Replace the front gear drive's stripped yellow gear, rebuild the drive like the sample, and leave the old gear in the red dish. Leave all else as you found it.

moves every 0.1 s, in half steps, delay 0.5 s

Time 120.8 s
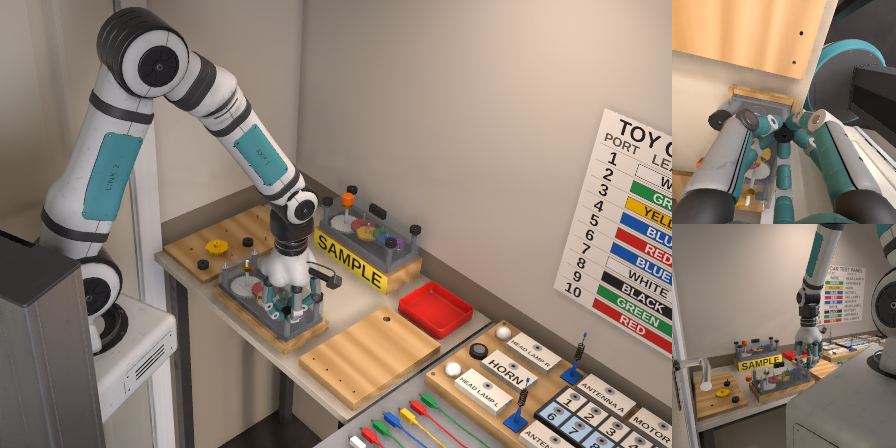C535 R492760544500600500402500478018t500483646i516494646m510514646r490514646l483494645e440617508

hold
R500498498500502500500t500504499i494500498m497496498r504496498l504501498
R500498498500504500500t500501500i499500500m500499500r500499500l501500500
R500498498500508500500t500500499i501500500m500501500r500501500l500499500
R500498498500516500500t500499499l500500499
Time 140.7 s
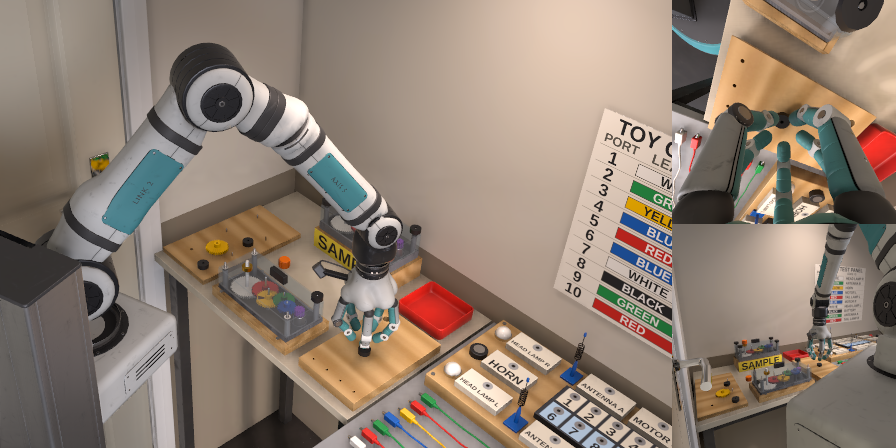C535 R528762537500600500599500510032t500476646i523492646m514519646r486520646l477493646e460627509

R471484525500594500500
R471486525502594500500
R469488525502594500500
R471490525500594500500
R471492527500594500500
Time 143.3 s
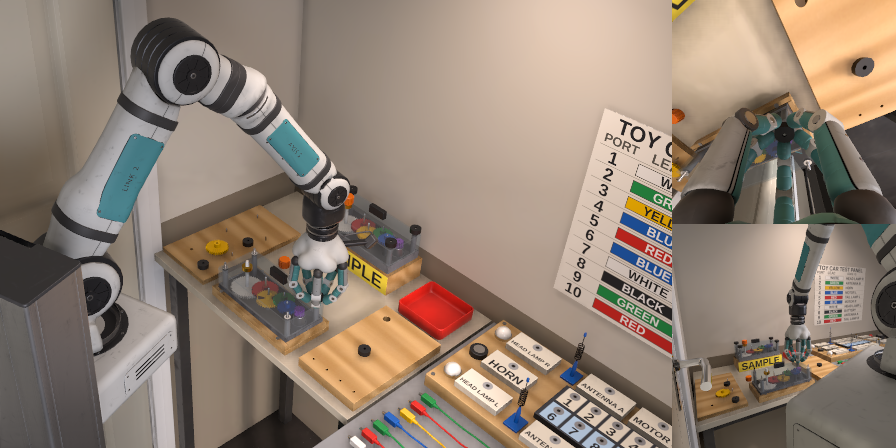C535 R506760556500600500438500421022t500482647i518494648m511516647r489515647l482494647e449623516

R500496498500398500500m492489493
R500496498500398500500t500508496i486502492r510491493
R500496498500400500500
R500496500500400500500
R500496500500398500500
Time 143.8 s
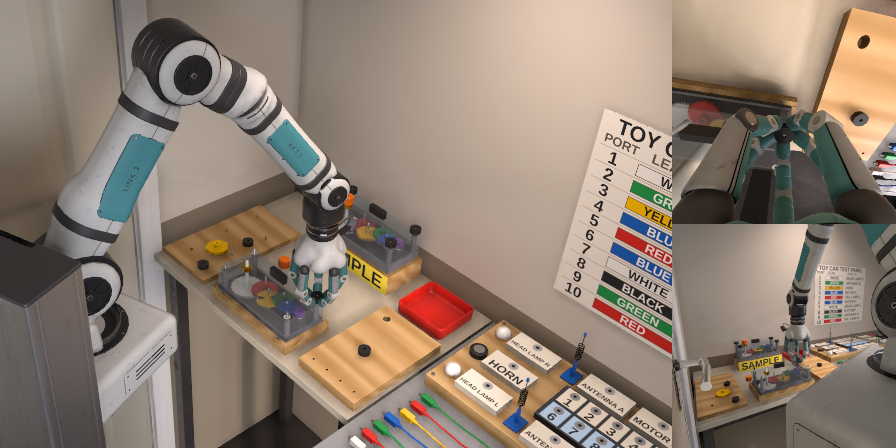C535 R506760557500600500516500401019t500483645i516496646m511515645r489514645l484494645e449623516

R500498498500398500500
R500498498500400500500t500507497i487499494m494491495r509493495l509506495
R500496498500400502500t500506497i488494495m496493496r508495496l506507496
R500496498500398502500m495493496
R498498498500398500500t500508496i487495494m493492495r508493495l509507495
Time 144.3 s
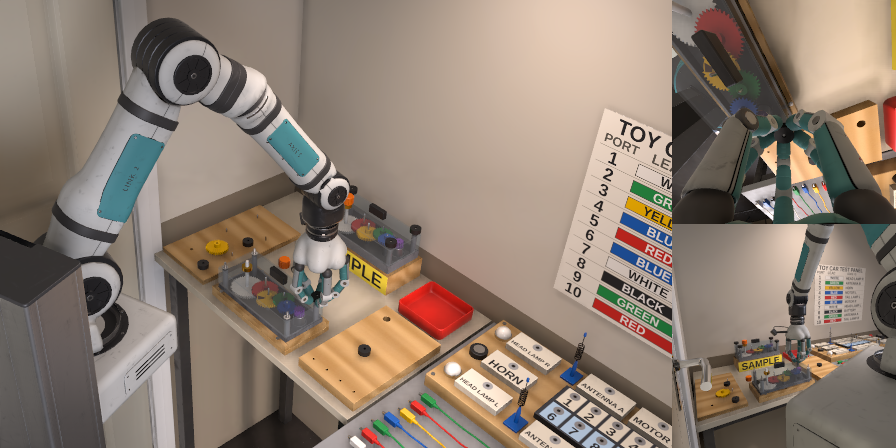C535 R506760557500600499590500457019t500483646i516496646m511515645r489514645l484494645e449623516

R498498498500400498500t500510495i485497493m491491494r509491494l511506494
R498498498500400500500i484497492m490490493r509491493l511506493
R498498498500398500500
R500498498500398500500
R500496498500400500500
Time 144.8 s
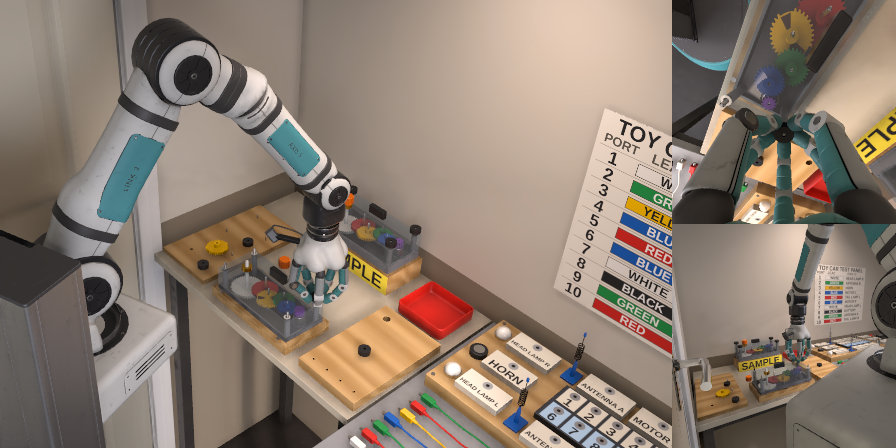C535 R506760557499600500586501550019t500482646i517497646m511514646r490514646l483495646e449623516

R500496498500400500500
R500498498500400500500
R500498500500400500500
R500496500500398500500
R498496498500398500500
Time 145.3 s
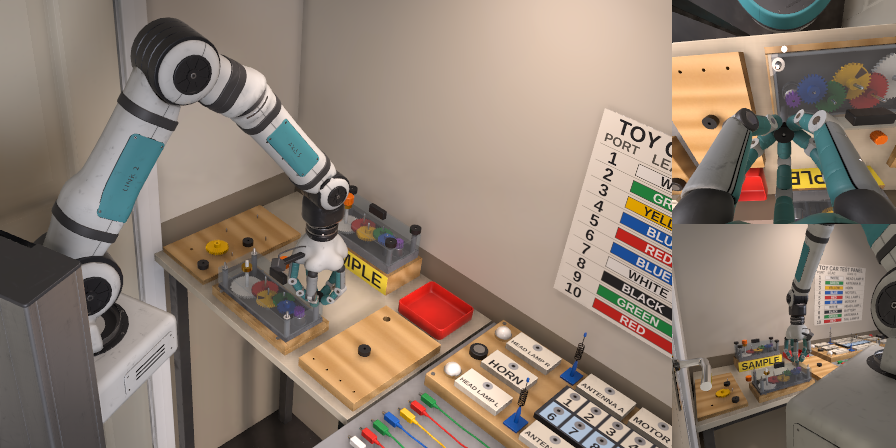C535 R506760557500600500508500600019t500483646i517496646m511514646r490514646l483495645e449623516

R498496498502400500500i484496492
R500496498502400500500
R500498498500400500500t500510494m490491492
R500498498500398500500
R500496498500408500500
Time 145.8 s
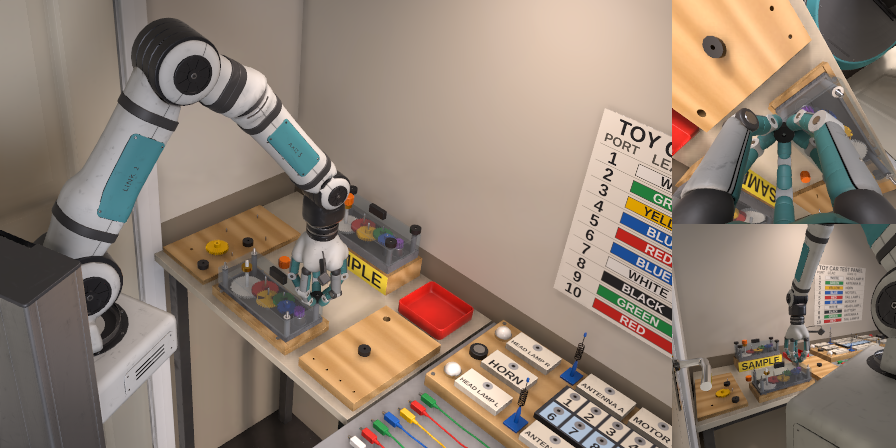C535 R506760557500600500422500563019t500483646i517496646m511514646r490514645l483495645e449623516

R500496498502446500500
hold
R500496498500498500500t500509496i486496494m491493495r506493495l509504495
Rt500510495i485496493m490492494r507491494l510505494
Ri484496492m489491493r508491493l511505493
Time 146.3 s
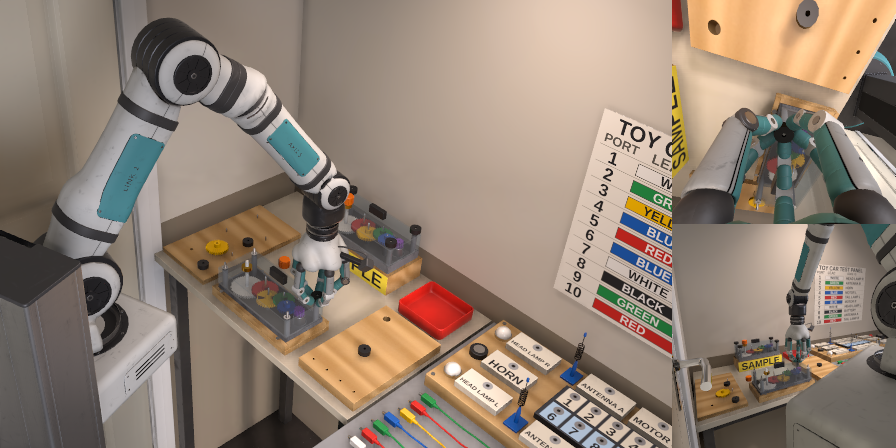C535 R506760557500600500404500473019t500483646i516496646m511514645r490514645l483495645e449623516

Rt500506497i491500496m494495496r505495496l506503497
R498498500500502500500t500502499i497500499m498498499r501499499l502501499
R498498500500506500500t500499500i501500500m501500500r500501500l499500500
R500496498500508500500m500501500
R500498498500518500500t500499500r499500500l499500500
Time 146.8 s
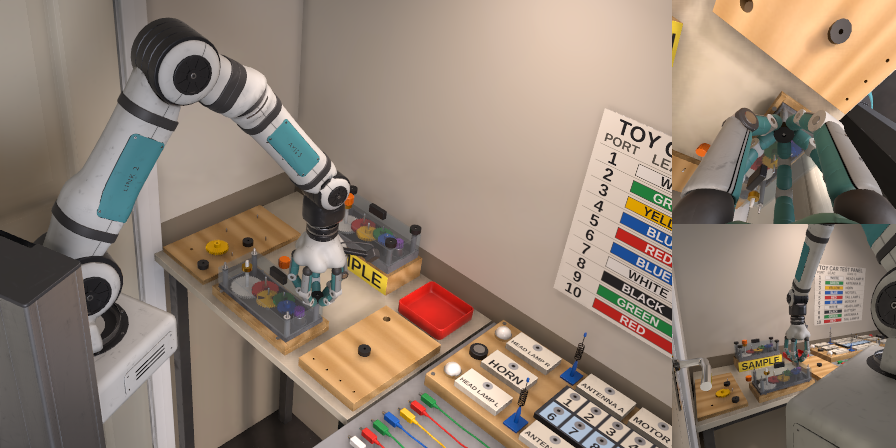C535 R506760556500600500409500459019t500482646i516495646m511514646r490514646l483494645e449623516

R500498498500552500500t500499500i500499500m500501500r499500500l499500500
R498498498500586500500t500497500i503498500m501503500r498502500l497499500
R498498498500602500500t500496499i504499499m502503499r497503499
R500498498500604500500t500497499m501502499l498499500
R500498498500604498500t500498500i503499500m501501500r499502500
R500498498500604500500r499501501l499499501
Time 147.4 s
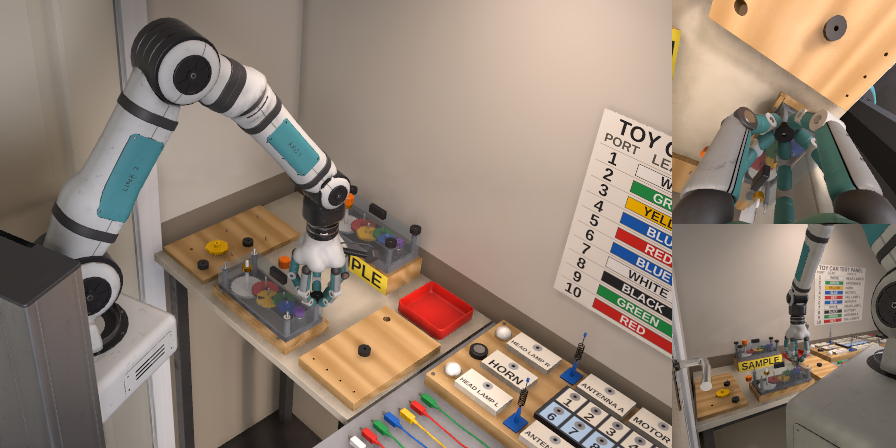C535 R506760557500600500404500471023t500480646i518495647m512516646r489516646l482494646e449623516

R498498498500604500500m501501501l498499501
R500498498500604500500
R500498498500604500500
R500498498500604500500
R500498498500602500500
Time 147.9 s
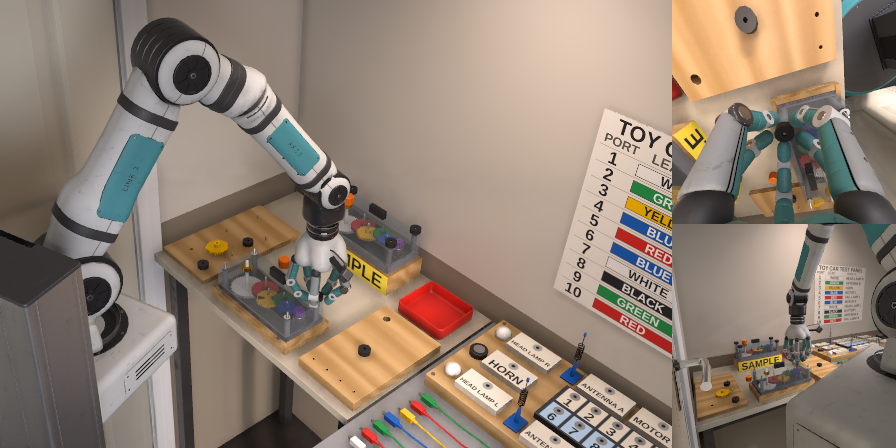C535 R506760557500600500422500562030t500476646i522493646m514518646r487519645l479493646e449623516

R500498498500602500500
R500498498500604500500
R498498498500604500500
R498498498500604500500
R500498498500604500500
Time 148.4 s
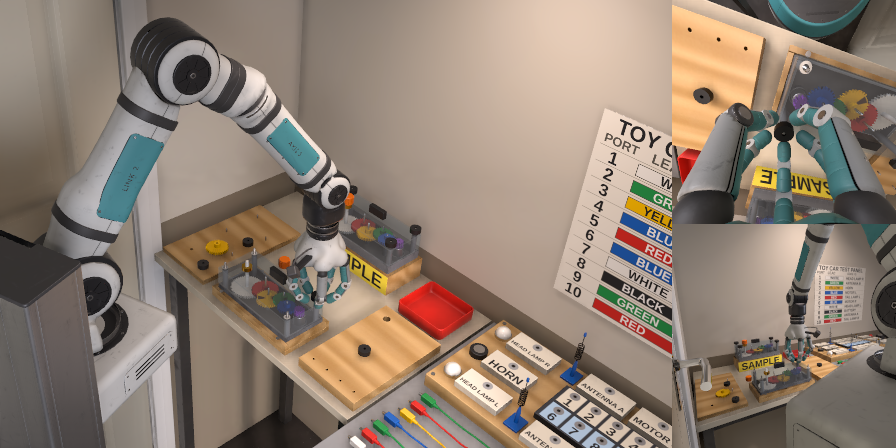C535 R506760557500600500510500600032t500476646i523493646m514519646r486519646l477492647e449623516

R500498498500604500500
R500498498500604500500
R500498498500604500500
R500498498500604498500
R500498498500602498500
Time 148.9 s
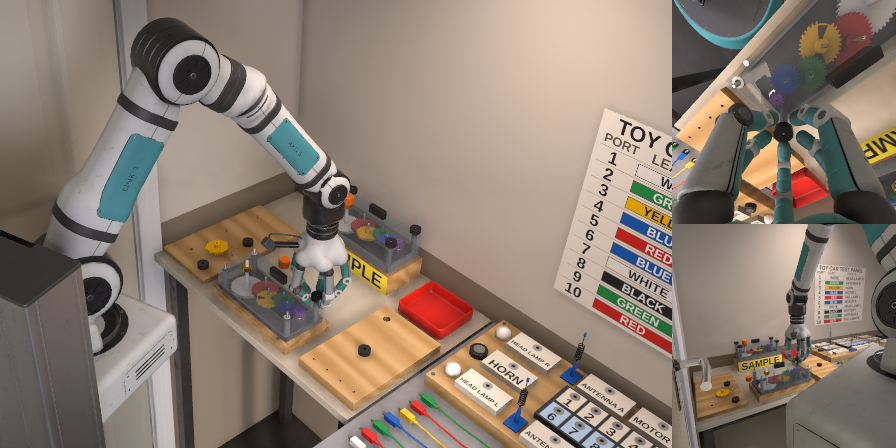C535 R506760557500600499584501555032t500476646i523493646m514519646r486519646l477492647e449623516

R498498498502602500500
R498498498502604500500
R500498498500604500500
R500500498500604500500
R500500498500604500500
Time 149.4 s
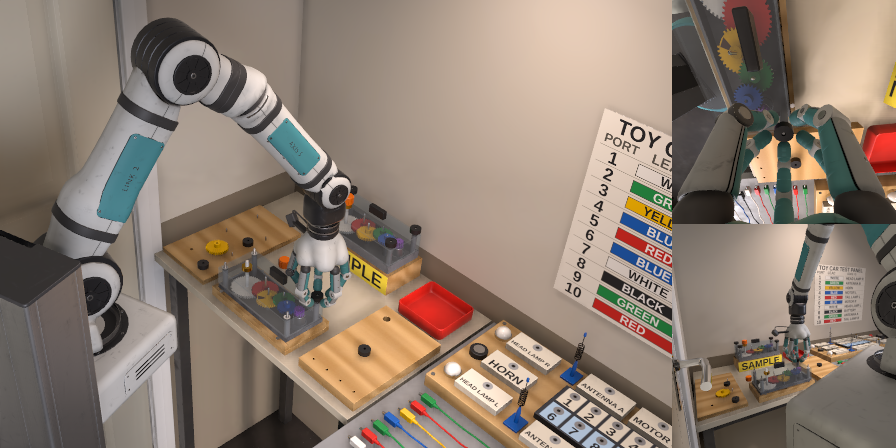C535 R506759557500600499591500459032t500476646i523493646m514519646r486519646l477492647e449623516

R498498498500604500500
R500498498500604500500
R500498498500602500500
R500498498500572500500
R498498498500530500500
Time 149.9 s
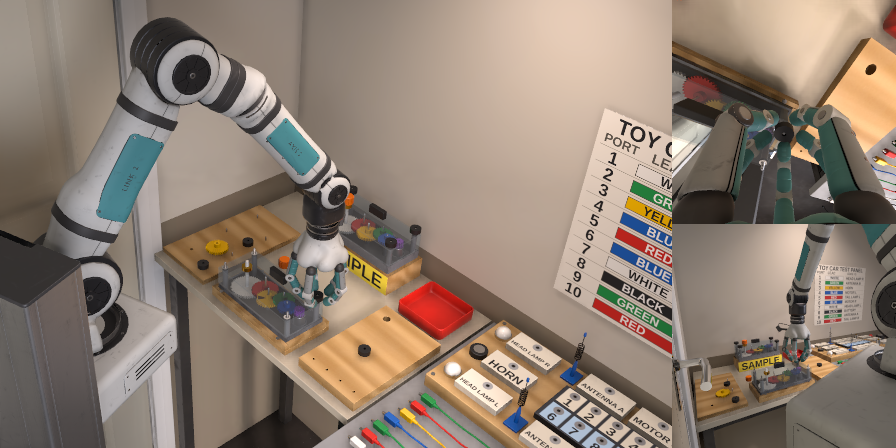C535 R506760557500600500506500400032t500476646i523493646m514519646r486519646l477492647e449623516

hold
hold
R500498498500496500500
R500500498500494500500t500503500i497501500m498497500r502497500l504502500
R500500498500494500500t500504500i496501500m497497500
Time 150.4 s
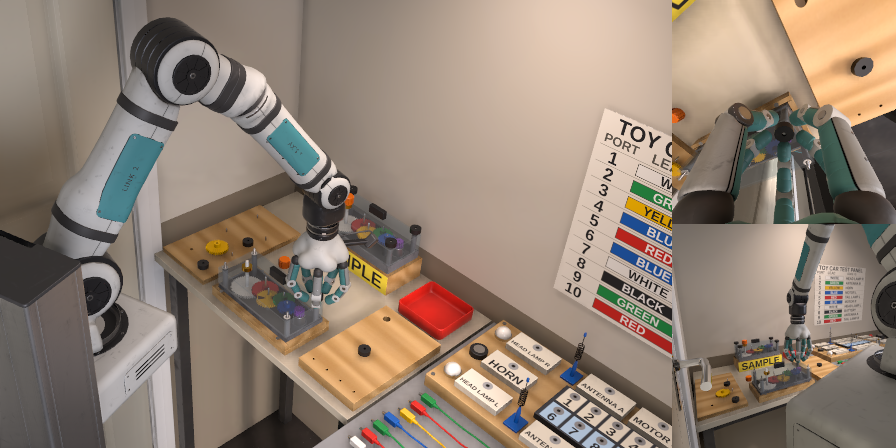C535 R506759557500600500431500427032t500476646i523493646m514519646r486519646l477492647e449623516

R500500498500492500500t500504500m497497500r502496500l505502500
R500500498500486500500t500504500i496501500m497496500r503496500l505502500
R500500498500478500500t500504500i496501500l504501500
R500498498502448500500t500501500i499500500m500499500r501500500l501500499
R500498498502416500500t500503498i495501497m497495496r504495496l506502496
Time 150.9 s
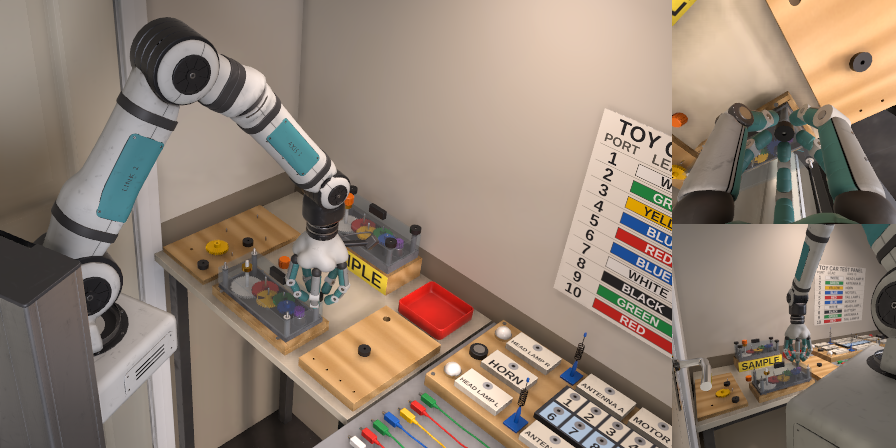C535 R506760557500600500433500426029t500478646i522493646m514518646r487518646l479493647e449623516

R500500498500402498500t500507496i490503494m493490493r508490493l512504493
R500498498500398498500t500510494i487504492m492488491r509488491l515505491
R500496498500398500500i488504493m493489493r509489492l514505492
R500496498500400500500
R500496498500400500500
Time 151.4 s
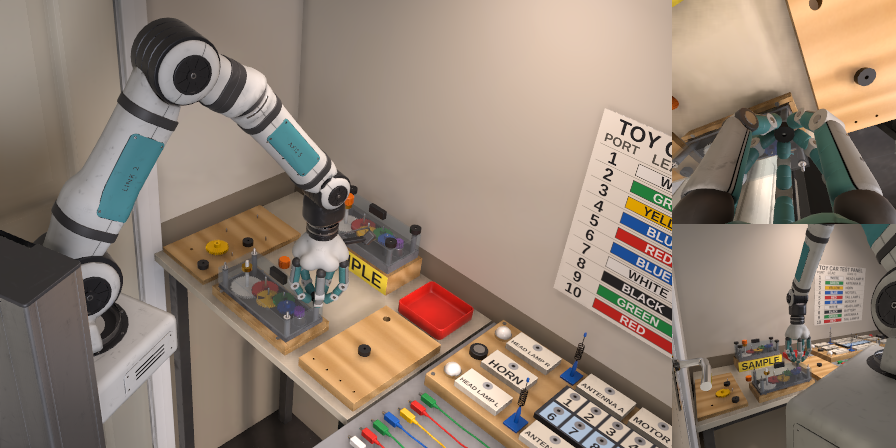C535 R506760557500600500460500409022t500481647i518494647m511516647r488516647l483494647e449623516

R500496500500398500500
R500496500500398500500l513505493
R500496500500400500500
R500496500500400500500
R500496498500398500500
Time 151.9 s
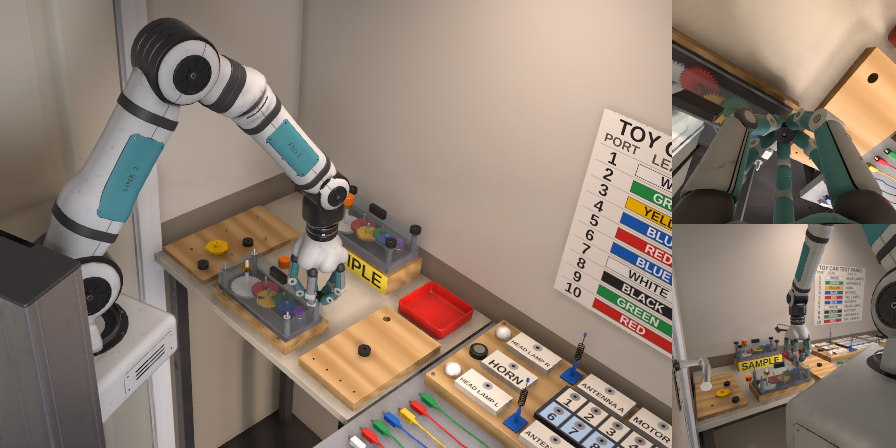C535 R506760557500600500544500410019t500482645i517494645m510514645r489514645l484495646e449623516

R500496498500398500500
R500496500500400500500
R500496500500400502500
R500496498500400502500
R500496498502400500500
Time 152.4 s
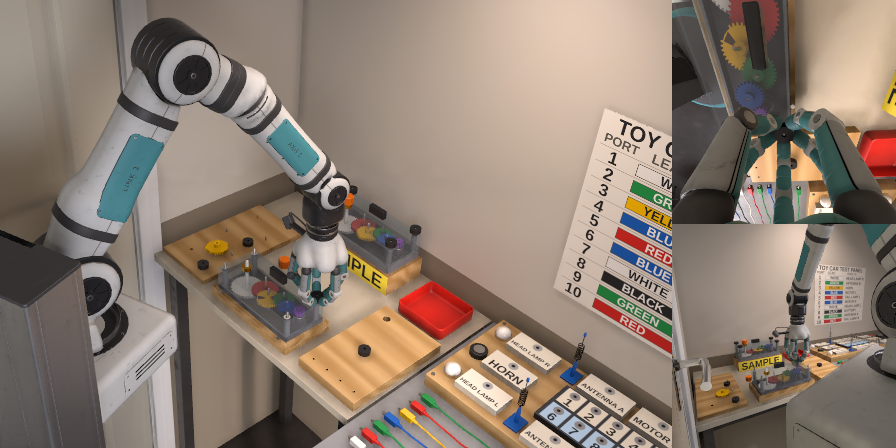C535 R506760557500600500600500495019t500482645i517494645m510514645r489514645l484495646e449623516

R500496498502398500500
R500496498500398500500i489505494r508489493
R498496500500400500500
R498496500500400500500
R500498498500398500500
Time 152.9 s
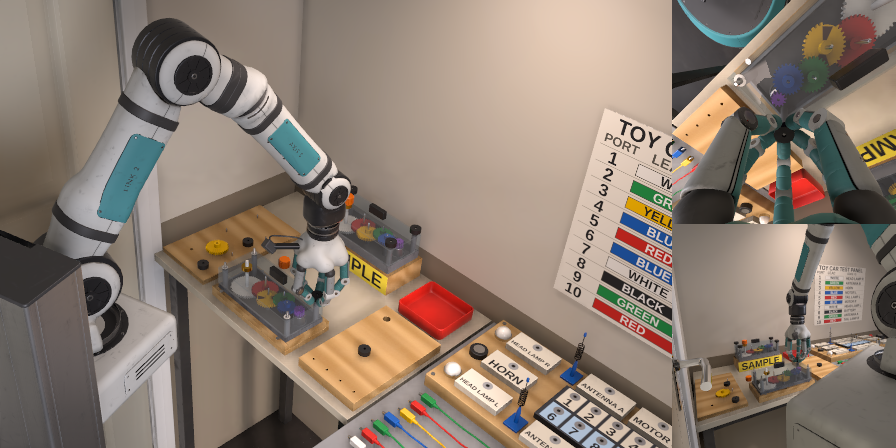C535 R506760557499600500561501579019t500482645i517494645m510514645r489514645l484495646e449623516

R500498498500398500500
R500496498500400500500
R498496498502400500500
R498496498502398500500
R500496498500398500500
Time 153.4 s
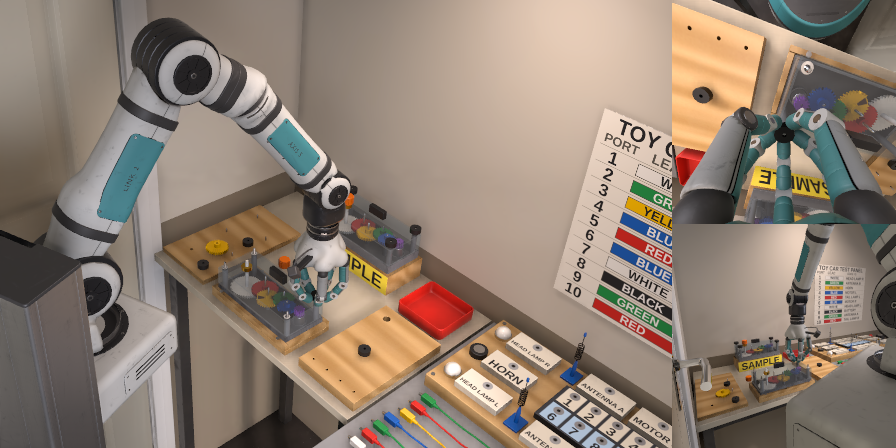C535 R506760557500600500470500595019t500482645i517494645m510514645r489514646l484495646e449623516

R500496498500400500500
R500496498500400500500
R500496498500408498500
R500498498500446500500
hold
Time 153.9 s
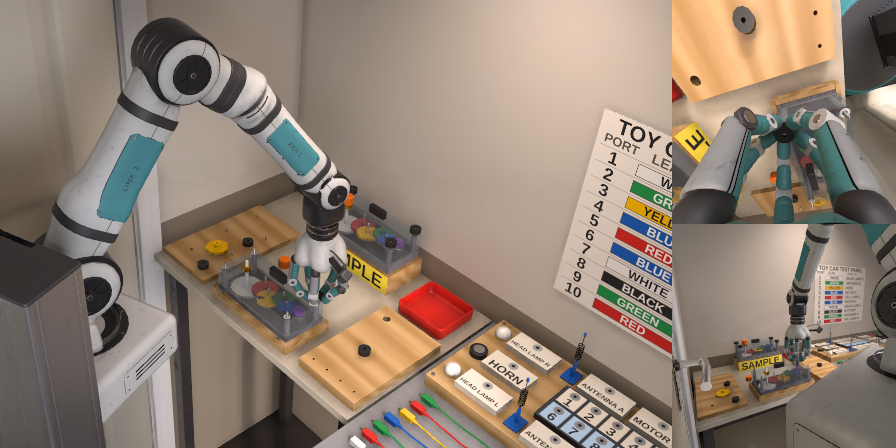C535 R506760557500600500404500529019t500482645i517495645m510514645r489514646l484495646e449623516

R500496498500498500500t500507497i491505495m494491495r507490494l511503494
Rt500505497i494504496m495493496r506492495l509502495
Rt500504498i495503497m497495497r504494497l506502497
R500496498502502500500t500501499i498501499m499498499r501498499l502501499
R500498498502506500500t500500499i499500500m500500499r500500499l500501500
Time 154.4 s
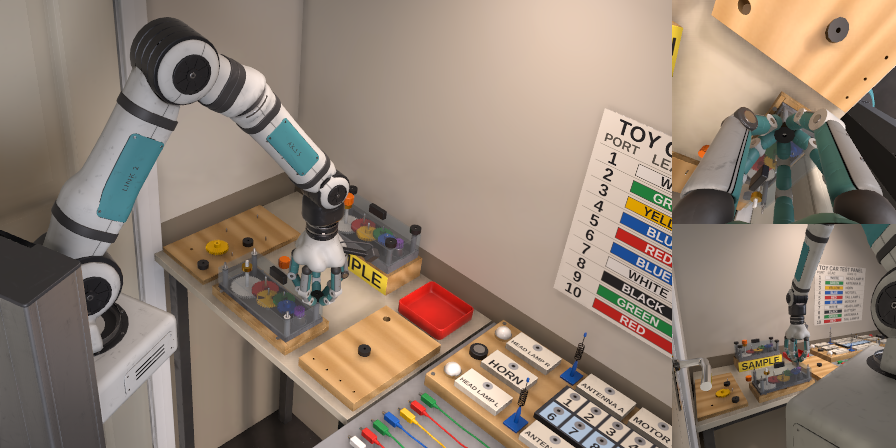C535 R506760557500600500409500459019t500482645i517495645m510514645r489514646l484495646e449623516

R500498498500508500500t500499500i500499500r500500499l499500500
R500496498500518500500i501500500m500500499r500500499
R498498498500552500500t500499500m500501500r499500500l499499499
R498498498500586500500t500497500i503500499m502502500r498502500l498499499
R500498498500602500500m502503500l497498499
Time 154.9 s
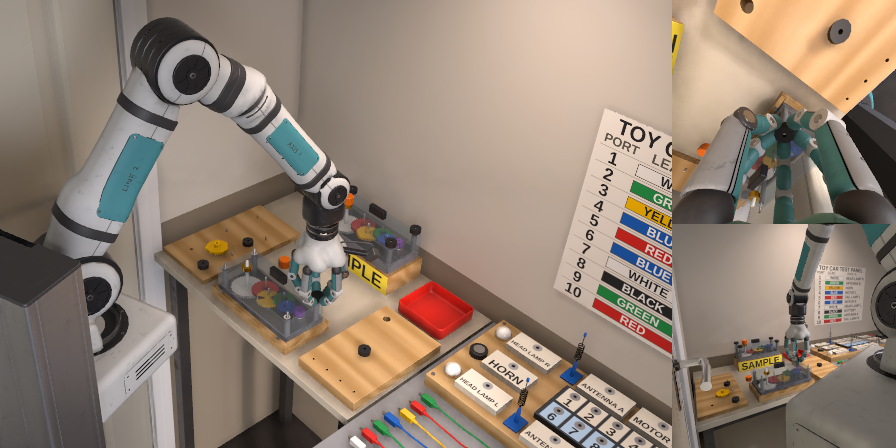C535 R506760557500600500408500460022t500481646i518494646m511515646r488515646l483495646e449623516

R500498498500604500500m501502500r499502500
R500498498500604500500i502499500m501501500r499502500l497499500
R498498498500604500500t500498501i502499501m501501501l497499501
R500498498500604500500r499502501
R500498498500604500500m501501501
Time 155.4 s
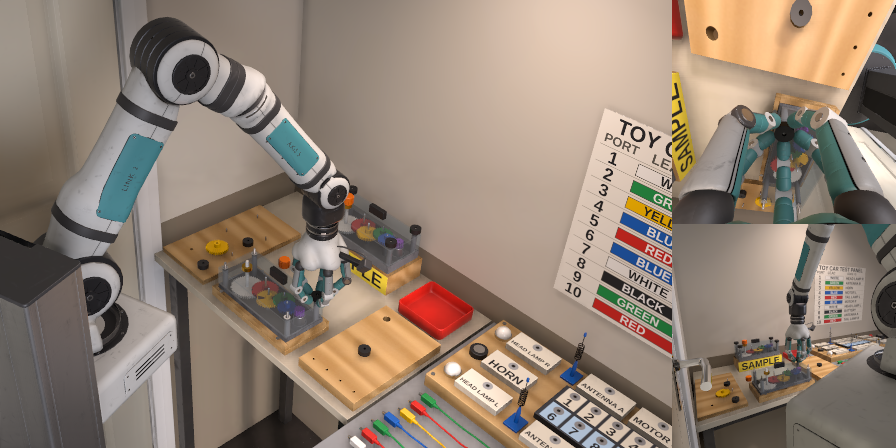C535 R506759557500600500400500507026t500479645i520494645m512517646r487517646l481494646e449623516

R500498498500604500500
R500498498500602500500
R500498498500602500500
R500498498500604500500t500499500
R498498498500604500500
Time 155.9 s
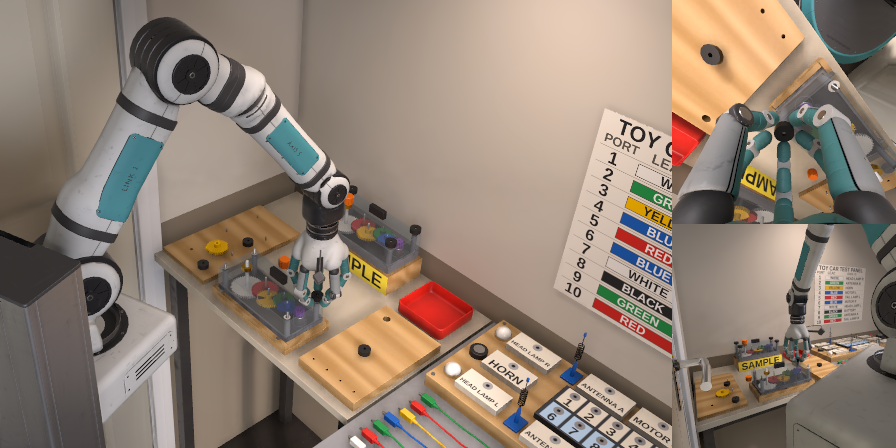C535 R506759557500600500452500588031t500476646i522493646m514519646r486519646l477493646e449623516

R498498498500604500500
R500498498502604500500
R500498498502604500500
R500498498500604500500
R500498498500604500500
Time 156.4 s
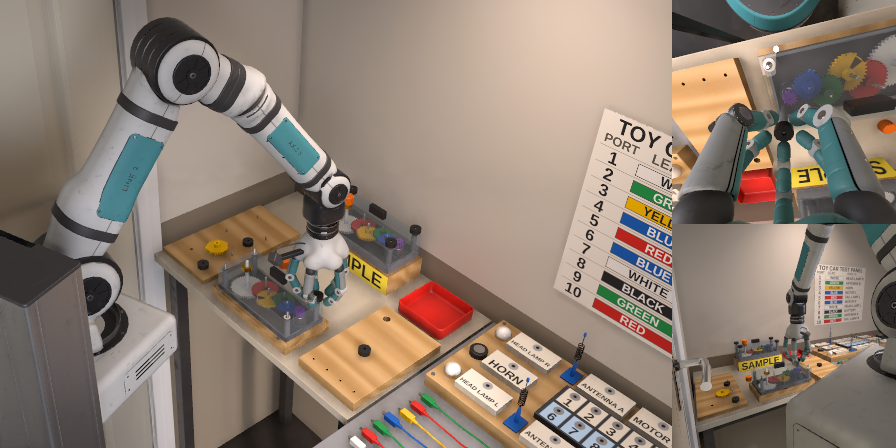C535 R506759557500600499547501588032t500476646i523493646m514519647r485520647l477493646e449623516

R500500498500604500500
R500498498500604500500
R500498498500602500500
R498498498502602500500
R498498498500604500500
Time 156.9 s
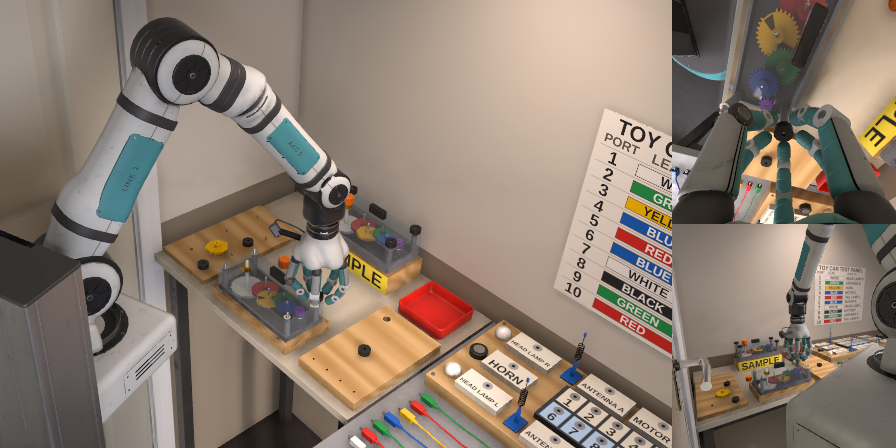C535 R506759557500600500600500508032t500475646i523493646m514519647r485520647l477493646e449623516

R500498498500604500500
R500498498500604500500
R500498498500604500500
R500498498500604498500
R498498498500604498500
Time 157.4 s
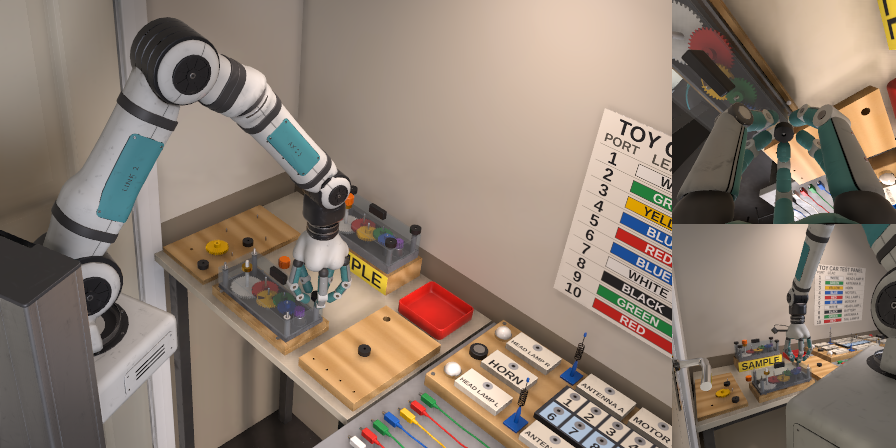C535 R506759557499600500553500415032t500475646i523493646m514519647r485520647l477493646e449623516

R498498498500602500500
R500498498500572500500
R500498498500530500500
hold
hold
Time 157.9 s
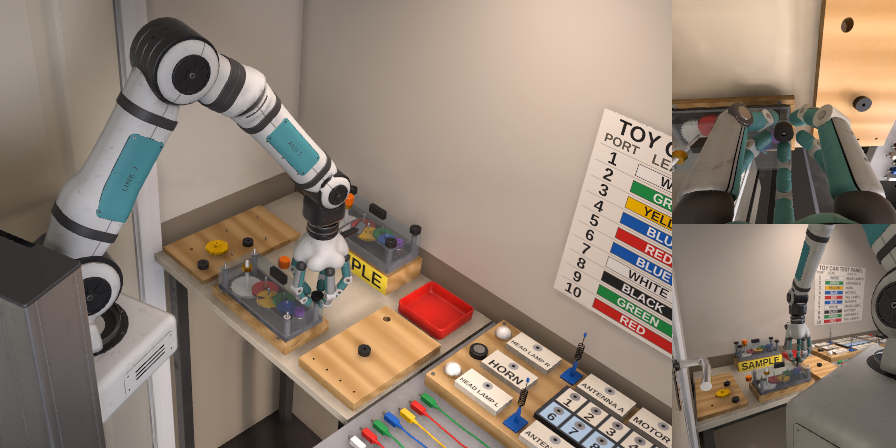C535 R506759557500600500458500409032t500475646i523493646m514519647r485520647l477493646e449623516

R500500498500496500500t500502500i499500501m499498500r502498500l502500500
R500500498500494500500t500505500i497501500m497496500r503496500l504501500
R500500498500494500500i496501500r503496500
R500500498500492500500t500505500i495501500m497496500r503496500l504502500
R500500498502486500500t500505500i496501500m497497500r503496500l504502500
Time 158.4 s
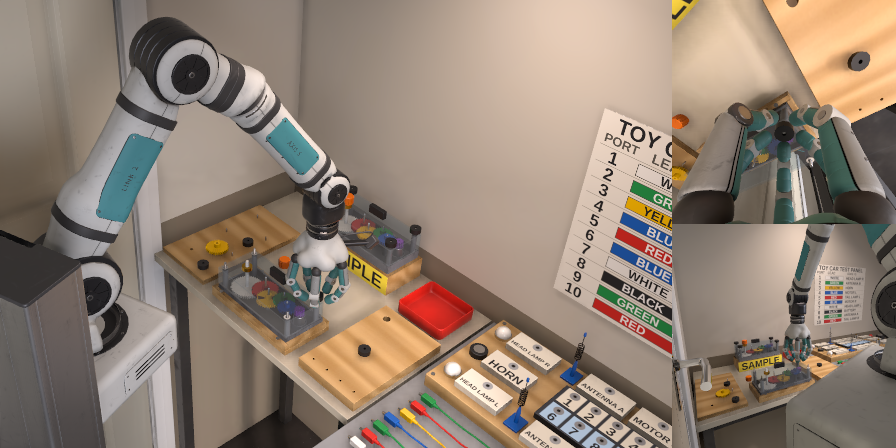C535 R506759557500600500431500428032t500475646i523493646m514519647r485520647l477493646e449623516

R500500498502478500500t500502500i498501500m499499500r501499500l502501500
R498500498500448500500t500503498i495502497m496494496r504495496l505501497
R498500498500416500500t500506496i490503494m493489493r508490493l510503494
R500500498500402500500t500509494i486504492m491487491r510488491l513505492
R500498498500398500500r509489492
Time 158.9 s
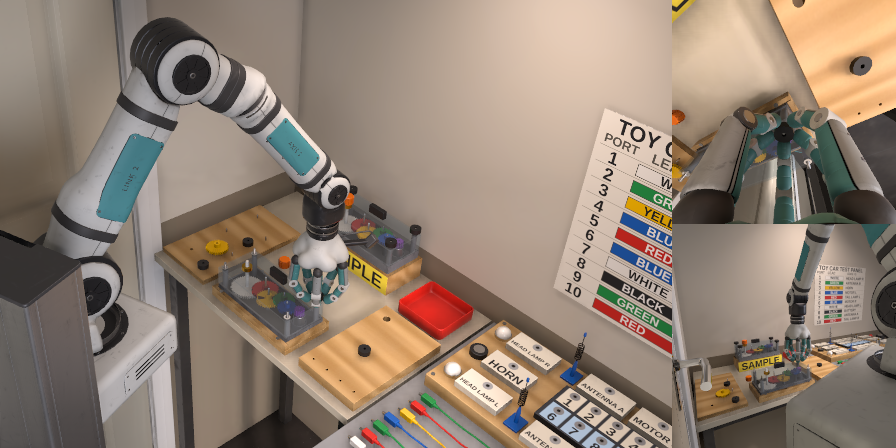C535 R506760557500600500436500424022t500481647i519494647m511516647r489516647l481494646e449623516

R500496500500398500500i487503493
R500496500500400500500r509490493l512505493
R500496498500400500500t500508496
R500496498500398500500
R500496498502398500500
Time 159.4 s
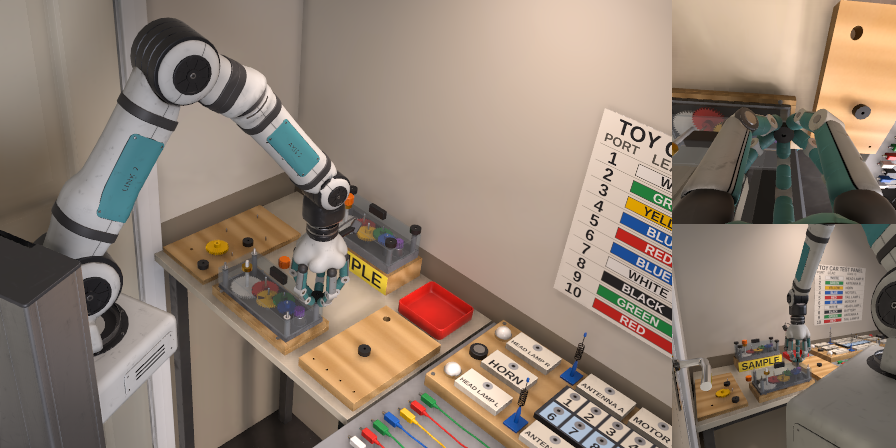C535 R506760556500600500497500400018t500483645i517495646m510514646r489513646l483494646e449623516

R500496498502398500500
R500496500500396500500
R500498500498394500500
R500498498500394500500
R498496498500396500500
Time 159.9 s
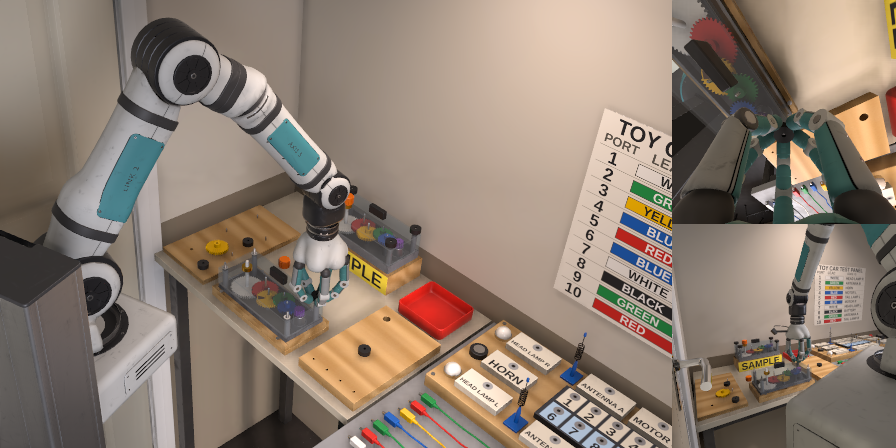C535 R506760556500600500586500449018t500483645i517495646m510514646r489513646l483494646e449623516

R498496498500396500500i487502493m492489493r510491493
R500498498500394500500
R500498498500396500500
R500496498500398500500
R500496498500400500500
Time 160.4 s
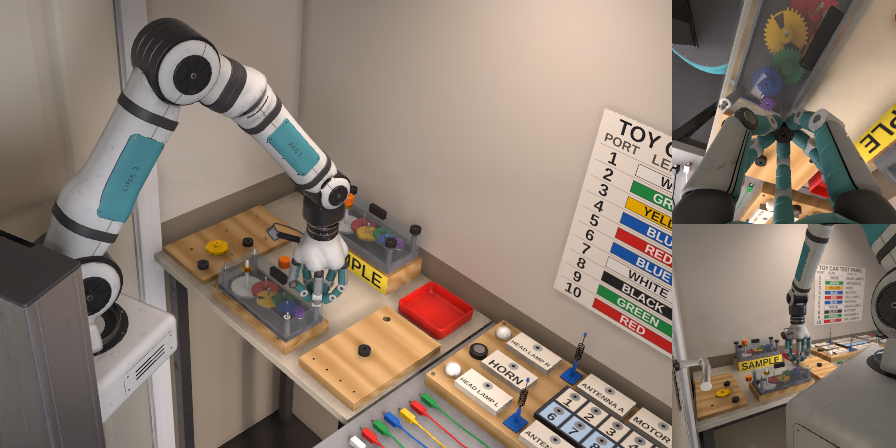C535 R506760557500600500593500536018t500483646i517495646m510514646r489513646l483494645e449623516

R500496498500400500500
R500496498500398500500
R500496498500398500500
R500496498500400500500
R500496498500400500500
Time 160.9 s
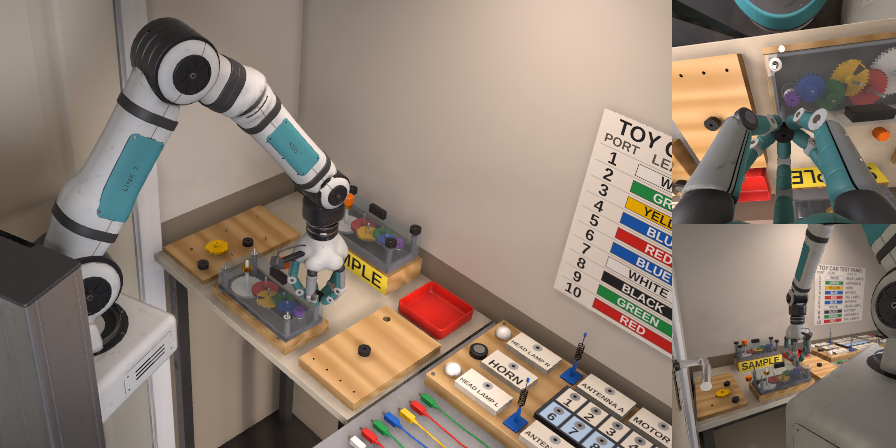C535 R506760557500600500512500599018t500483646i517494646m511514646r490514646l483494645e449623516

R500496498500400500500
R500496498500398500500
R500496498502398500500
R500496498502400500500
R500496498500400498500
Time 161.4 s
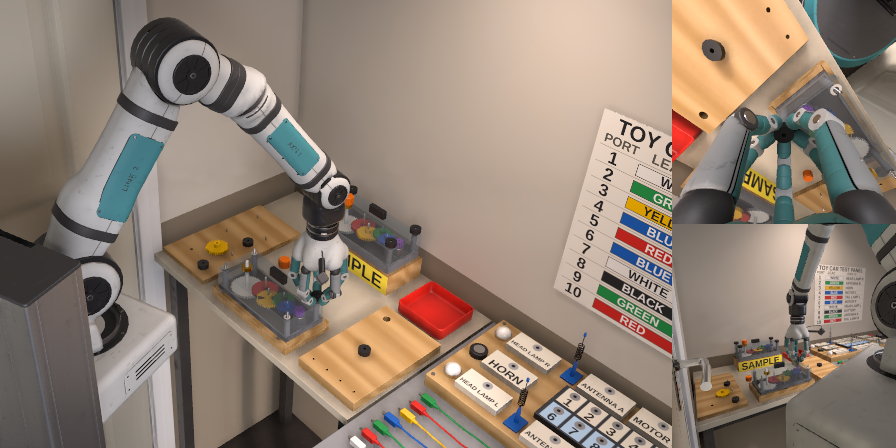C535 R506760557500600500432500573018t500483645i517494646m511514646r490514646l483494645e449623516

R500496500500418498500
R500496500500458500500
hold
hold
R500496498502502500500t500507497i489501495m492491494r507492495l510503495
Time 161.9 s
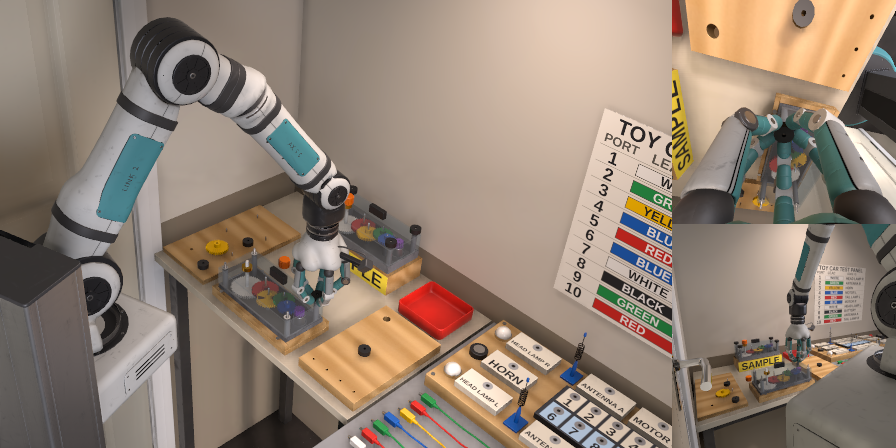C535 R506760556500600500403500476018t500483645i517494646m511514646r490514646l483494645e449623516

R500496498502504500500t500503499i496501498m497497498r503497498l504501498
R500496498500508500500t500499500i501500500m500501500r499500500l499500500
R500498498500516500500
R500498498500550500500m500500499r500500499
R498498498500584500500t500499499i501500499m500500499r500500499l499499499
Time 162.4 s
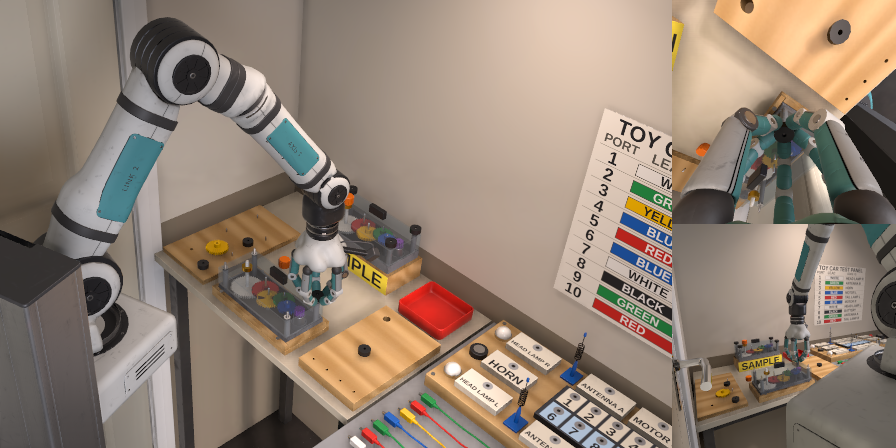C535 R506760557500600500409500459018t500483646i517494646m511514646r490514646l483495645e449623516

R498498498500600500500t500497500i502499500m501502500r499502500l498499500
R498498498500604500500t500496500i503499500m501503500r498503500l497499500
R500498498500604500500r497502500l498499500
R500498498500604500500m501502500r498502500
R500498498500604500500i502500500m501502500l499499501
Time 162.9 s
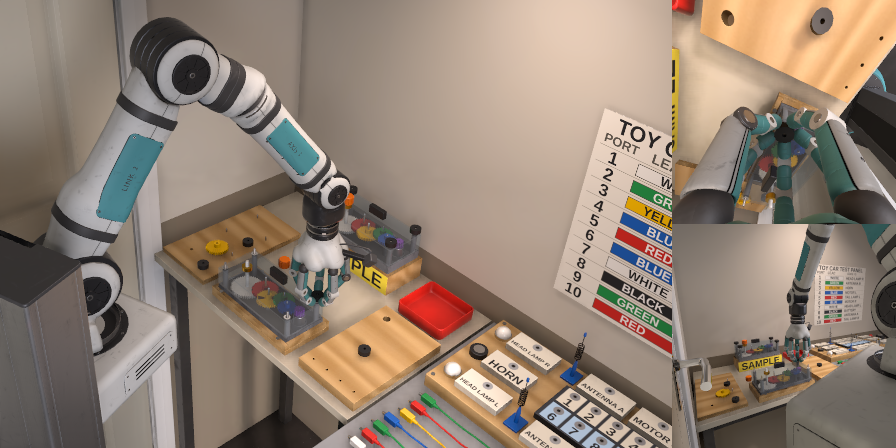C535 R506759557500600500400500495023t500481646i518494646m513515646r489516646l481494645e449623516

R498498498500604500500t500499500l498499501
R498498498500604500500t500499501i502500501r499501500
R500498498500604500500t500499501
R500498498500604500500
R499498496500604500500
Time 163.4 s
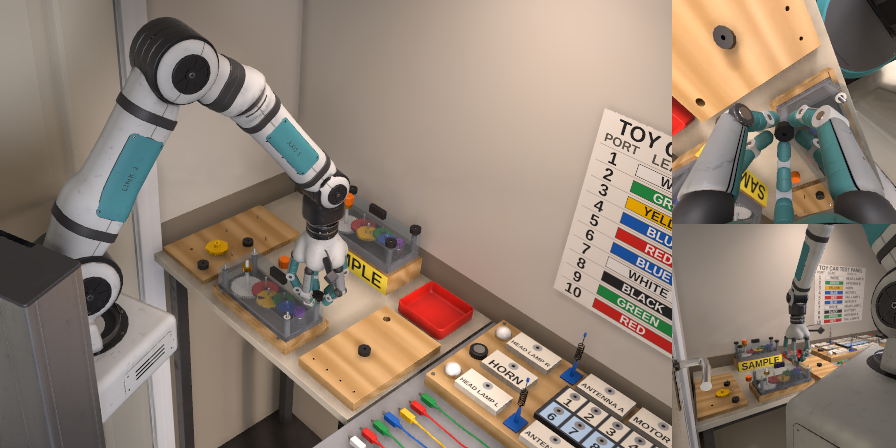C535 R506759557500600500442500581030t500477646i521493646m514518646r487519646l479493645e449623516

R500498498500602500500
R500498498502602500500
R500500498502604500500
R500498498500604500500
R500498498500604500500
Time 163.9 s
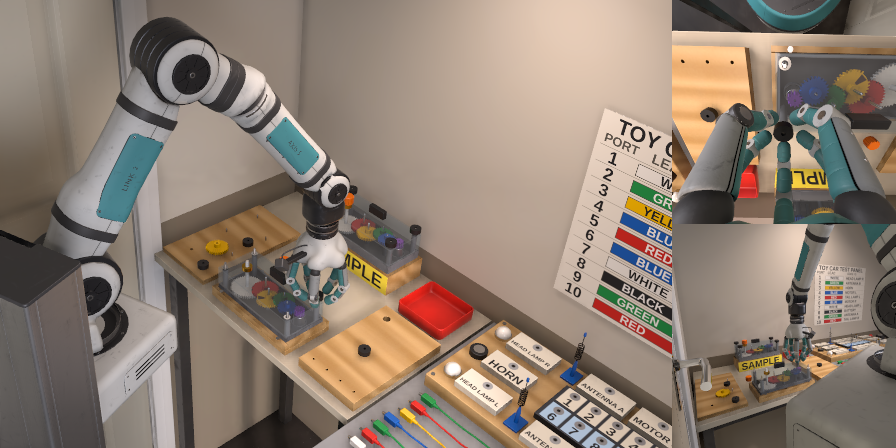C535 R506759557500600499537501593032t500476647i523493647m515519646r486520646l477492646e449623516

R500498498500604500500
R498498498500604500500
R498498498500604500500
R500498498500604500500
R500498498502604500500
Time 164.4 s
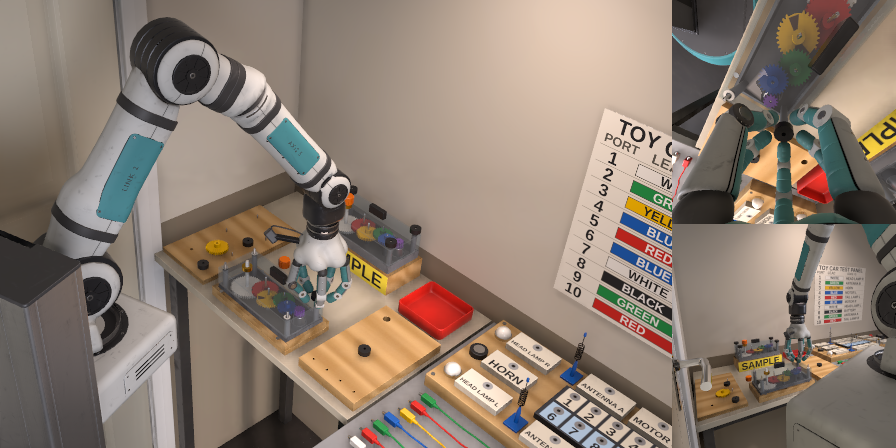C535 R506759557500600500595500530032t500476647i523493647m515519646r486520646l477492646e449623516

R500498498502602500500
R500498498500602500500
R500498498500604500500
R498498498500604500500
R498498498500604500500
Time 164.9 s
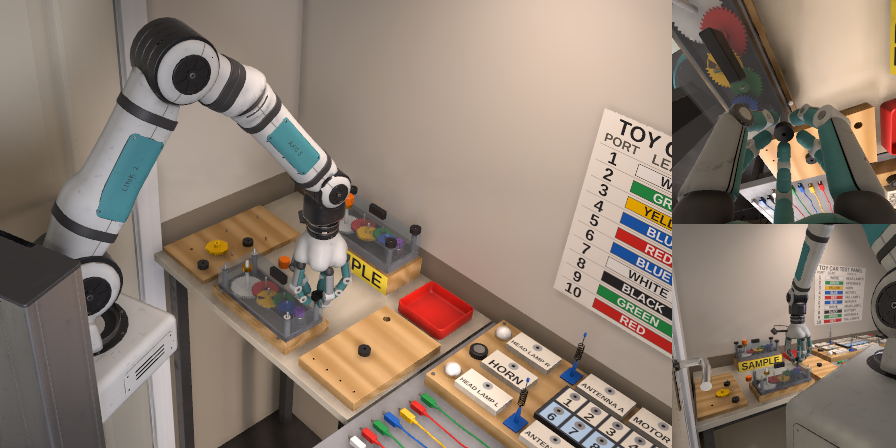C535 R506759557500600500570500429032t500476647i523493647m515519646r486520646l477492646e449623516

R500498498500604500500
R500498498500602500500
R500498498500576500500
R500498498500534500500
hold
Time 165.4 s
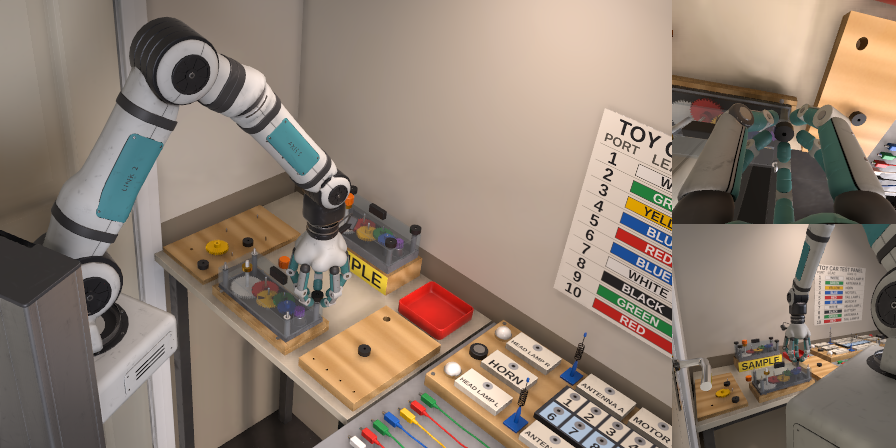C535 R506759557500600501479500402032t500476647i523493647m515519646r486520646l477492646e449623515

hold
R498500498500498500500t500502500i498500500m499499500r501499500l501501500
R498500498500496500500t500505500i495501500m497496500r502497500l504502500
R500500498500492500500t500505500
R500500498500490500500t500505500i495502500m497496500r502497500l504501500
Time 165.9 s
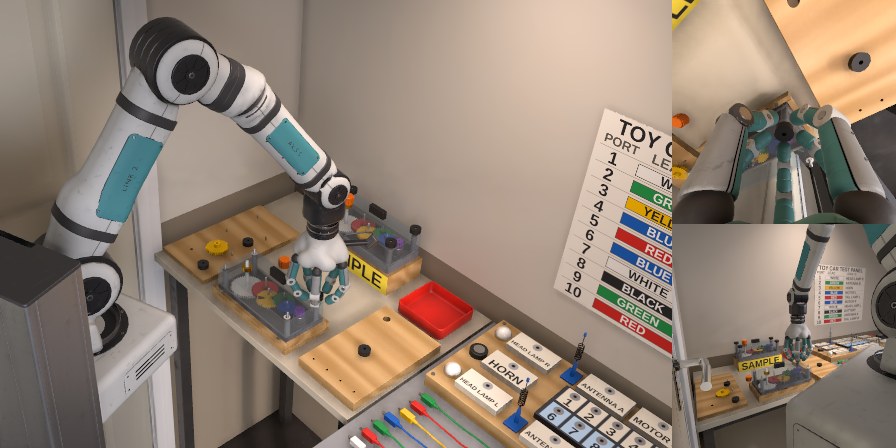C535 R506759557500600500431500428032t500476647i523493647m515519646r486520646l477492646e449623515

R500500498500488500500t500504500i495502500m497496500r503497500l504501500
R498500498500478500500t500501500m499500500r503497500l504501500
R498500498500446500500t500502499i498500499m499498499r500499500l501500500
R498500498500416500500t500506497i493502496m496493496r503496497l506502497
R500500498500402500500t500510495i487503492m492488493r506492494l511505493
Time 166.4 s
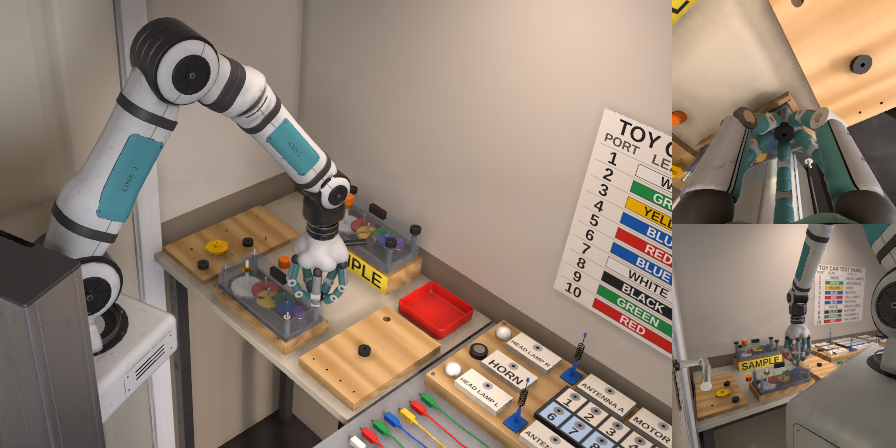C535 R506759557500600500434500425025t500480647i520494647m512516647r487517646l480494646e449623516

R500498498502400500500t500512494i484504491m491485491r509489493l514506492
R500498498502400500500t500511494m491486491r508490493l513506492
R500498498500398500500i485503492
R500498498500398500500
R500498498500400500500l512507492
